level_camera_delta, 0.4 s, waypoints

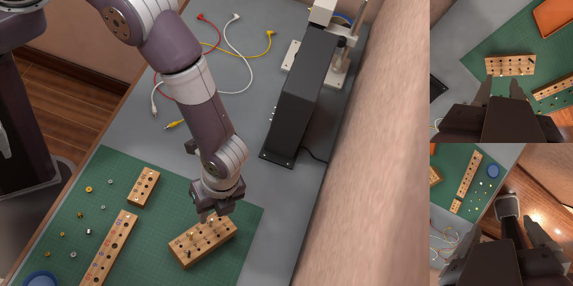R -330 707 402, 0 100 0, -92 0 -40, 94. L 75 915 418, 0 100 0, -92 0 -40, 40. Camera 1022, 7 84 54, 100 -9 0

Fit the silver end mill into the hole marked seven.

R500500500500500500500 L501450500500500500515
